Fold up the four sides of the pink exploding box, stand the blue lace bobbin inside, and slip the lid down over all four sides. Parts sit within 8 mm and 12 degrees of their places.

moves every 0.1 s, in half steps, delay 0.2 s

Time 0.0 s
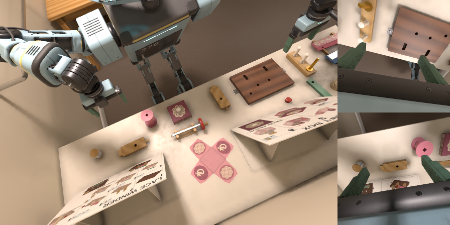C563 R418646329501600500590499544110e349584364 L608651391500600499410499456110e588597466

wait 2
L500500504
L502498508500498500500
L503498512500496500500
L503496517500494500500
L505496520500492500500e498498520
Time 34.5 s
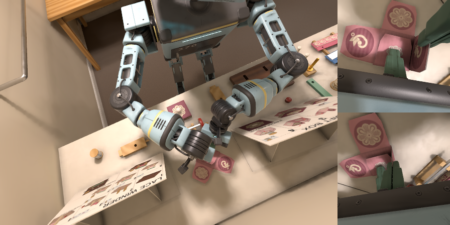C563 R500686291502599511410497543000e436636330 L511693292475582448410500543000e590649361

L524464549507508496500
R500494500500502500500 L531480556512520493500e541476511
R500478500500510500500 L535496568519532489500e546478515
R501464502498524501504 L540510576527540482500
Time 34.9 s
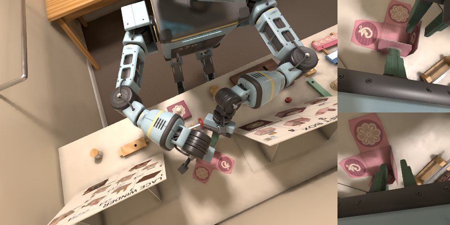C563 R500686291502599510410497543029e436636330 L515685300475583450411500545000e597645363

R512464512497556502500 L537520571535540473500
R524474521497584502503 L529526562538534466500
R529486525498596501500e496492500 L517518537525522476500
R531496528497598499500e496498500
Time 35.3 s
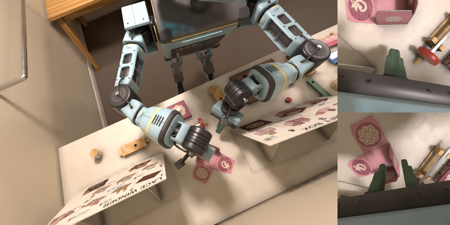C563 R501680292503600509422497563033e435633330 L523686315477593473426501567000e604641365

R531502528499598498500e500508500 L501502502
R529510525501598497500e498508501
R522522517501594495500
R513530511501586495500
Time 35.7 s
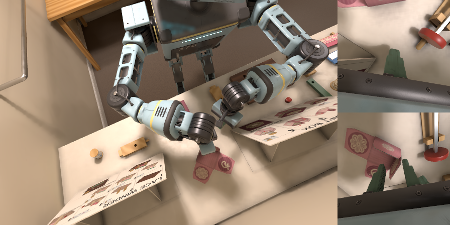C563 R508678298507600503484498599036e435633331 L525688320485598486433500574000e602639364

R505532504502554496500
R501530502502522499464
R500520500
hold
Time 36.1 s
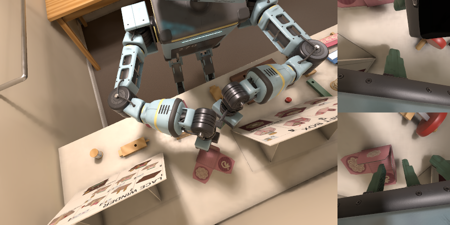C563 R511684300510599499542497591036e434637331 L525688320485598486433500574000e602639363

hold
R500500500500498500500
R493500500500484500500
R487498501500466500500
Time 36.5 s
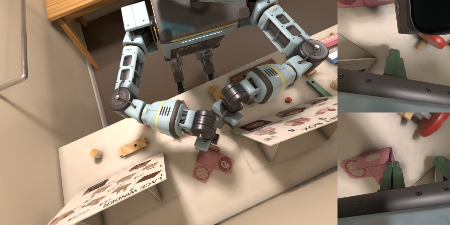C563 R511686301510599499544497590001e434639331 L525688320485598486433500574000e602639363

R478498499500444500500
R476500495500428500500
R473500490502422499500e491492501
R475500485501420502500e494488501
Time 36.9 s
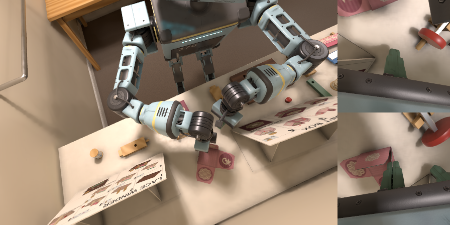C563 R508686300510599501519497598000e432639331 L525688320485598486433500574000e602639363

R477500481500420500500
R482500481500418500500
R486498476500418500500
R489498474501420502500
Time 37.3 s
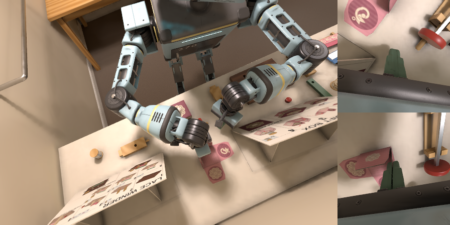C563 R503686297508599508461496592000e431638331 L525688320485598486433500574000e602639363

R493500476498432501500
R496500481498446501500e517486497
R497500488500468500500e511488498
R500500496500488500500
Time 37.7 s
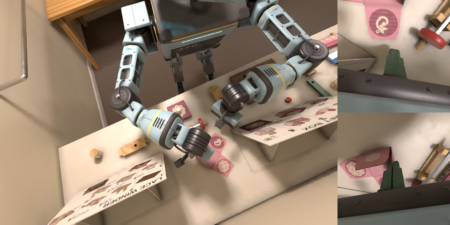C563 R500686292503599511417496556000e435637331 L525688320485598486433500574000e602639363

hold
hold
L501528497515504486500
L501550495527508475500
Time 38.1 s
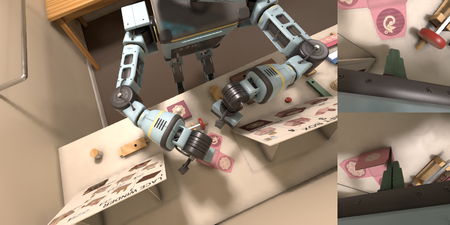C563 R500686291501599511410496543000e437635330 L525688320485598486433500574000e602639363

L497546495524508477500
L497530495514504485500
L494514485507500491500
L490508476
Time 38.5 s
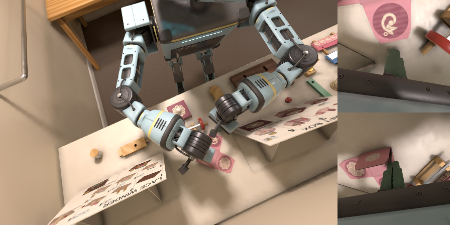C563 R500686291501599511410496543000e437635330 L525696319497600500436498577000e592641360

L490502476
L494496482
L496484489496500505500e504484500
L496472493493500509500
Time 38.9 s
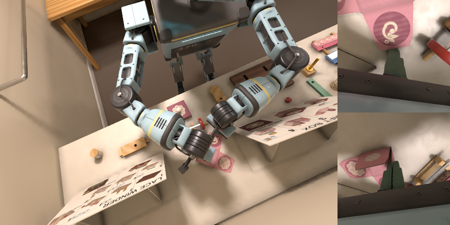C563 R500686291501599511410496543001e437635330 L524697316501600504436498577000e586641358

L494466490485500514500
L490466483477498520500
L487468478473488525500
L483472471474476527500
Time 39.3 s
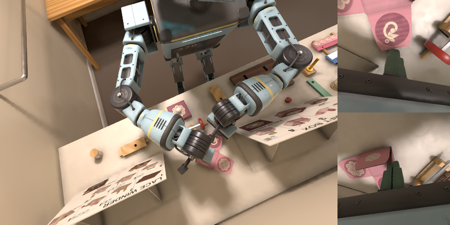C563 R499686290500600510410496544001e437635330 L523692315496600499436498577000e588638359

L477482460473468525500
L473492451472464523500
L470502445471464522500
L469512444472466519500
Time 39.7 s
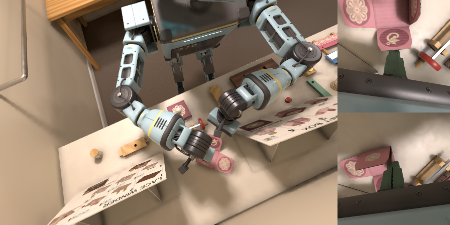C563 R500686291500599510410496543001e437635330 L519686308481596478425500566000e595639361

L471520447472474516500
L477528458478484513500
L486532469486492508500e488518500
L491532477e488512500
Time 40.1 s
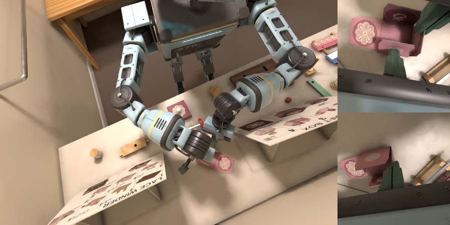C563 R500686291501599511410496543000e437635330 L513689296477586454411500545000e593644361

L494518490
L496506498
L499506498
hold
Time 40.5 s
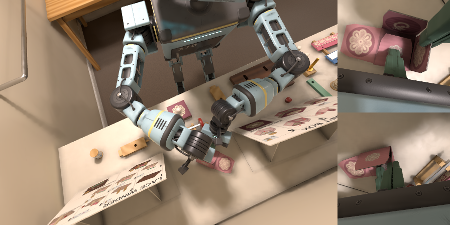C563 R500686291501599511410496543000e437635330 L511694291476582448409500542000e590647361

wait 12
L500504500
L504492507
R503500501500500500528 L507476517
L513458530
R500500500 L519452540502502499500
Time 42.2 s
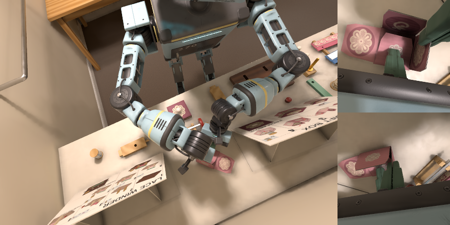C563 R500686291501599511410496543000e437635330 L511693292476582448409500542000e590647361

L526464548507510496500
R500494500 L529482557512520493500
R500478500500510500500 L535496568519532489500
R501462502498526501504 L540508576527540482500e539478514
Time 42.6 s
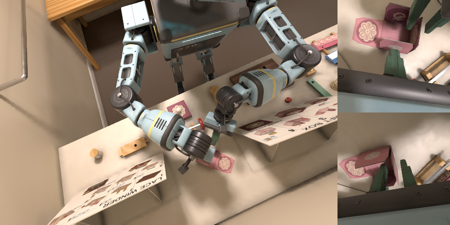C563 R500686291501599511410496543029e437635330 L516684302475584452412500547000e598643362

R512464512497556502500 L536520569535540473500
R522476522496582500503 L531526556536536467500
R530488527496596500500 L516520532525524476500
R531496528497598499500e496500500 L504506511
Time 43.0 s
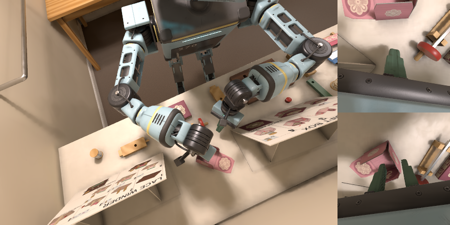C563 R502678293504600508434497575036e435633331 L524687318481596481430500572000e603638364

R532504530499598498500e494500501
R530510527500598496500
R523520519501594495500
R513528511503584494500
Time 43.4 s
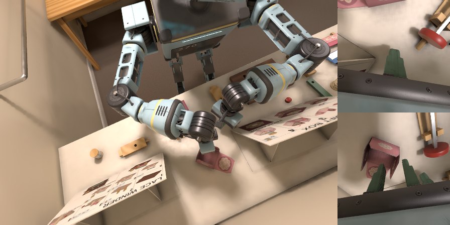C563 R508678299508600502493498600036e435633331 L525688320484598486433500574000e602638363

R505532504501554495500
R501530502501522497465
R500520500
R500508500
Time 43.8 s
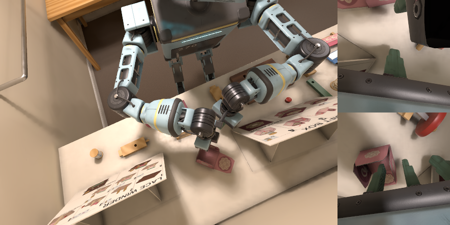C563 R511684301511599498542497591036e433637331 L525688320484598486433500574000e602637363

hold
hold
hold
hold
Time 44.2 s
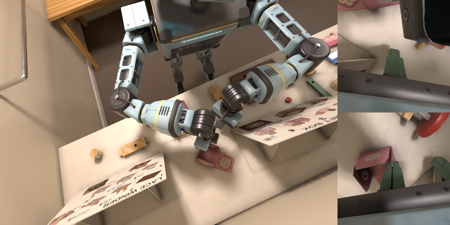C563 R511686301511599498543496590001e433639331 L525688320484598486433500574000e602638363

R493500500500484500500
R486498499500466500500
R479498496501446502500e489494502
R473500493501428502500e489494502
R472500488500422500500e489494502
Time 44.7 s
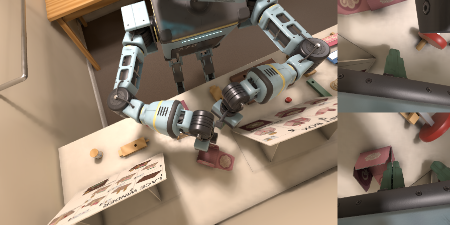C563 R509686301512599500531496595000e432639331 L525688320484598486433500574000e602638363

R475500485500420500500e496494500
R480500482498418501500e502492499
R482500478498420501500
R484498477501420502500
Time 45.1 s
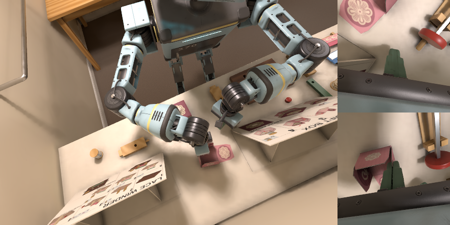C563 R504686298510599506475496597000e430637331 L525688320484598486433500574000e602638363

R488498475500420500500
R493500476498432501500
R496502481498448501500
R498502489500468500500
